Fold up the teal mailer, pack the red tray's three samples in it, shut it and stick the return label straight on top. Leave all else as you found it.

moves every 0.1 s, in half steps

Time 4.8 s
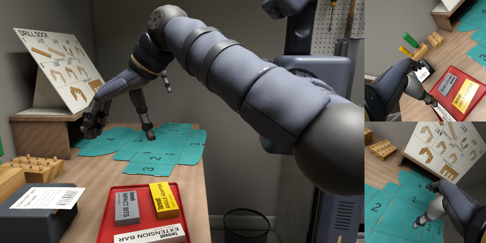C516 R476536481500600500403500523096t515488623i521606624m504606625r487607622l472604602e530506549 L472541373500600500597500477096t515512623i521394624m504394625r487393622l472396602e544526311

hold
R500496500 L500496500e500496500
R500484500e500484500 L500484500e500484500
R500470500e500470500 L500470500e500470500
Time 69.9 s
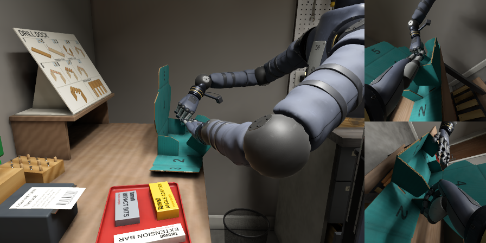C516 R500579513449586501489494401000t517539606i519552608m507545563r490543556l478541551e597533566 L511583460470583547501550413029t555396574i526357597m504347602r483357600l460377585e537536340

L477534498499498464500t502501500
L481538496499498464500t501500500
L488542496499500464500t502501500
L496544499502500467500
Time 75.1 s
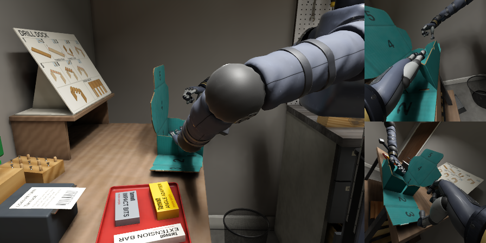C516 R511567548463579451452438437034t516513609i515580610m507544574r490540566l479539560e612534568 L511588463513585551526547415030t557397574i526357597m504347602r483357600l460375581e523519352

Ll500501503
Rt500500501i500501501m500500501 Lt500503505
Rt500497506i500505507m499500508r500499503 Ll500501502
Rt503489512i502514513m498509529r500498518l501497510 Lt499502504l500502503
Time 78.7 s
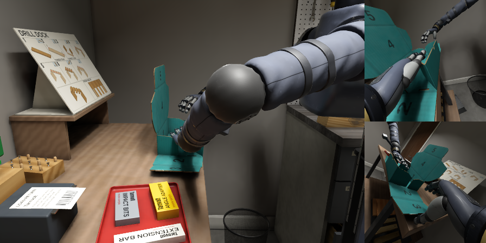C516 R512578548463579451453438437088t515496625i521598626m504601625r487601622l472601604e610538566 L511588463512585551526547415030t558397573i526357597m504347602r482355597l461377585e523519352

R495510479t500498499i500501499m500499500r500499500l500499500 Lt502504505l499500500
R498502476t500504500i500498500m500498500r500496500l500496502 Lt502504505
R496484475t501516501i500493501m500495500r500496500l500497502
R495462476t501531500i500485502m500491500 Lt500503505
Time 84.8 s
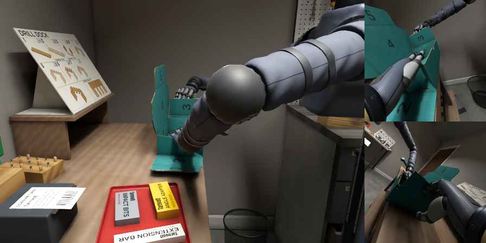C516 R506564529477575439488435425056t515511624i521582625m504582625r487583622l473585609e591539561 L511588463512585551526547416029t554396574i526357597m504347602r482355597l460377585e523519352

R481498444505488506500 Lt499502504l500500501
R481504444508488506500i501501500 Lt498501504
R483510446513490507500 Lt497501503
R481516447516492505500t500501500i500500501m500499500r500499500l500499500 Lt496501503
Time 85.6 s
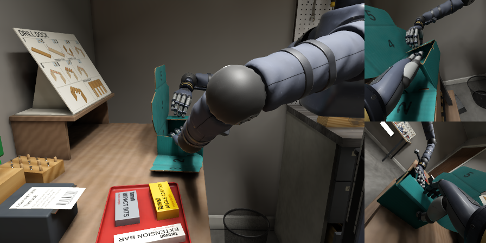C516 R501568510475586456502455411055t515511624i521582625m504582625r487582622l473584609e587539559 L511589463512585551526547416027t549394573i526357597m504347602r482355597l460377585e523519352

R498518489532510513500t500505500m500499500 Ll500501501
R497518493533512516500t500508500i500495500m500499500r500495500l500495500 Lt500502504
R496520495532512518500t500508500m500499500r500495500 Ll500500501
R497522498530512517500t500508500i500496500m500498500r500495500l500496500 Lt502503504
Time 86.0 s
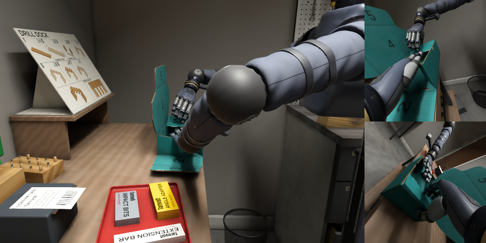C516 R501572509460590485497482402050t515515624i521579625m504581625r487578622l473579609e592536563 L511589463512585551525547416027t549393574i526357597m504347602r482355597l460377585e523519352

R496524499527512517500i500496500
R496524499523510519500t501506500i500496500m500498500r500497500l500497500 Lt502504504l500501501
R497520500516506522500t501507499i500495500m500497500l500497500 Lt504504504l500502502
R498518503512504521500t501508499i500495500m500496500r500497500l500497500 Lt505505504
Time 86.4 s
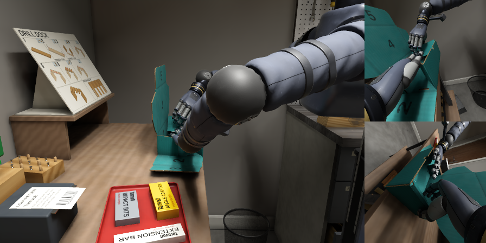C516 R501576510446584504491499400043t514519624i521576625m504578625r487574622l473576609e597535565 L511589463512585551526547416028t550394574i526357597m504347602r482355597l460378587e523519352

R499518504510502520500t502510499i500495500m500496500r500497500l500497500 Lt503504504l500500499
R499518504509500519500t502510499i500494499m500496500r500497500l500497500
R498516506506500519500t502511498i500494499m500496499r500497500l500497500 Lt502503505l500498498
R498516506504498518500t502512498i500493499m500496500r500497500l500497500
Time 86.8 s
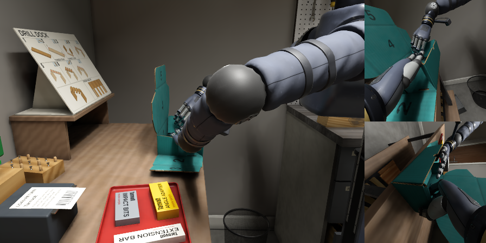C516 R501578511434574509490504401032t515525624i521571625m504573625r487570622l473572609e603535566 L511588463513585551526547416029t554396574i526357597m504347602r482355597l460378585e523519352

R498516506502496514500t502512498i500493499m500496500r500497500l500497500 L501538491t499502504
R498514506502496511500t502512498i500493499m500496500r500497500l500497500 L501536491t496501504
R496512505500496507500t502513497i500493499m500496499r500497500l500497500 L497528493500502500500t496501503l499499499
R495510504498494503500t502513496i500492498m500496499r500496500l500497500 L493516493500506500500t496501503
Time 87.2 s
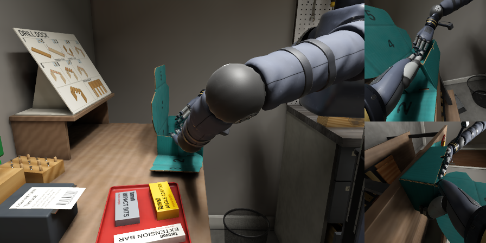C516 R502579513426567508493504400021t514530623i521565624m504568624r488566622l472568609e607536567 L511588463512585551525547415028t552395574i526357597m504347602r482355597l460376585e522518352

R495508504496494502500t503514496i499492498m500496499l500497500 L491506496501508498500l499500500
R495508504496494499500t503515496i499491498 L488496499501508498500t498500502l500502502
R496510505496494499500t503515496i499490498m500498500r500499500l500498500 L487486501501506498500
R496508505496496499500t504515495i500488497m500497500r500498500l500498500 L489480502501506498500t503500500l501500500
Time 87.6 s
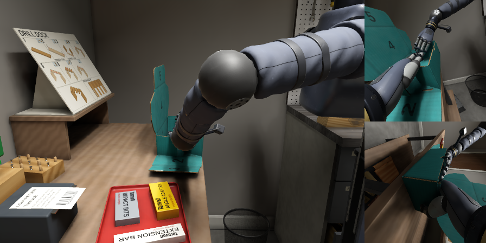C516 R501580513425566503497502400015t514534622i520565625m504564624r488563622l472565609e607536567 L509586463515585550521546414029t549395577i526357597m504347602r482355597l460378586e520512355

R499508504497496498500t504516495i500486496m500497500l500498500 L492482501500506500500t505501499
Rt504517494i500485495m500496499r500498500l500498500 L494488501500504500500t503500498
Rt504518494i500484495m500496499r500498500l500498500 Lt504501498
R499508502t505519493i500483494m500496498 Lt503500498
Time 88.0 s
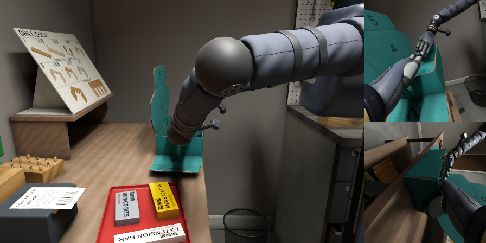C516 R501580514425567501499500400013t514535622i521564625m504562624r488561622l472563609e607536567 L507583463517585550519547414029t553396575i526357597m504347602r482355597l460377585e519508357

Rt505520492m500496498
Rt505521492i499482494m500495498r500499500l500499500
Rt506522492
Rt506523491i498481494r500499500
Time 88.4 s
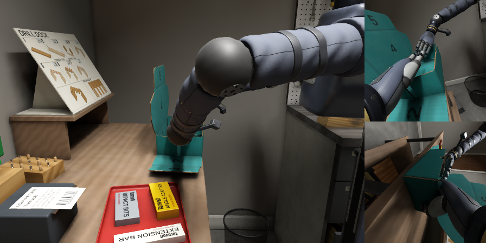C516 R501580514425566501499500400011t514536622i522564625m504561624r488560622l472561609e607536567 L508583463517585550519547414029t556396574i526357597m504347602r482355597l460377585e519508357

Rt506525490i499480493m500494498r500499500l500499500
R499512502t506525489i499481493
R499520502
R499526502t506520492i499485494m501495498e497504498
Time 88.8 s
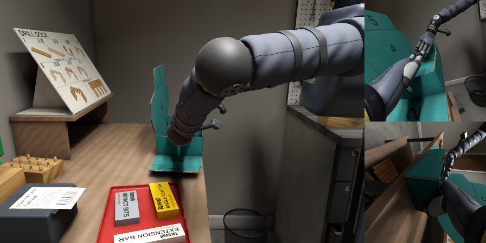C516 R501580514425566501498500400009t513537622i521562625m504560624r488559622l472560609e608536567 L508583463517585550519547414029t556396574i526357597m504347602r482355597l460377585e519508357

R499532502500502497500t507516494i500486495m501496499
R499538502t505516494i500489496m500498499
R499542502501502498500t504514495i499492498m500499500
R500546503500502500500t504513495
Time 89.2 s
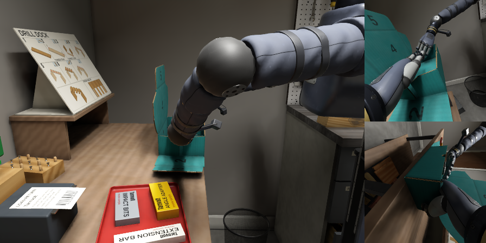C516 R501581514426567504495500400005t512538622i521558624m504559623r488559622l472560609e607536567 L508583462517585550519547414029t556396574i526357597m504347602r482355597l460377585e519508357

R500548503499500502500t505513496m500499500r500498500l500498500
R499550502500500503500t505512496i500494498r500497499
Rt505512497
R498548503r500497499
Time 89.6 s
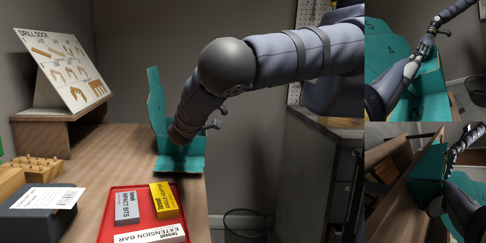C516 R502582514428569505492500400005t511538622i520557624m504559623r487558622l472559609e606536567 L508583462516585550519547414029t556396574i526357597m504347602r482355597l460377585e519508357

Rt505512496m500499500
Rt505512496i500495499
hold
hold
R498534503501492506500t505515494i500493497m500498499r501497499
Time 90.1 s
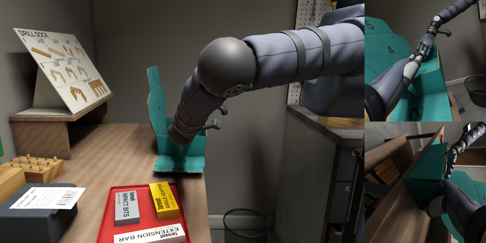C516 R502583514428570505493500400005t511538623i520557624m504559624r487558622l472559609e606536567 L508583462517585550519547414029t556396574i526357597m504347602r482355597l460377585e519508357

R495524504500488507500t506520492i500491496m500497499r501496498
R494512501499488509500t506515494i500493497m500498499r501497499
R494502501501488508500t505518493i500492497
R493500500500490507500t506531484i499485493m500495497r500496499
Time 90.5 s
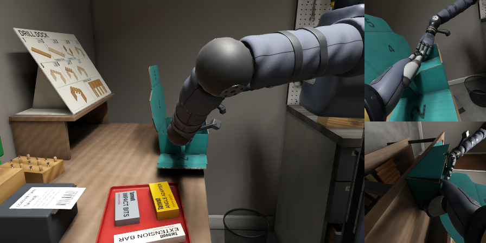C516 R501582514428569501500501400005t513538623i521558624m504558623r488557622l472558609e606536567 L508583463517585550519547414029t556396574i526357597m504347602r482355597l460377585e519508357

R496498499498492506500t507536479i499481491m501493497r500495498
Rt507537479i499479491m501491497r501493497 L500500500
Rr501493497l501499500
Rt506534481i498481491r501494498
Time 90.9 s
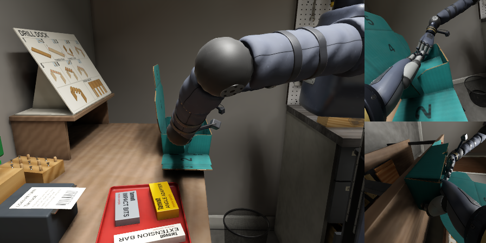C516 R501581514427568499502501400003t513539623i519557624m505557624r488557621l472558609e606536566 L508583463517585550519547414029t556396574i526357597m504347602r482355597l460377585e519508357

R497500500t506535480i500480490
Rt507537478i502479490m500491496l500499500
Rr500494497
Rt505534481i500481491m500492496
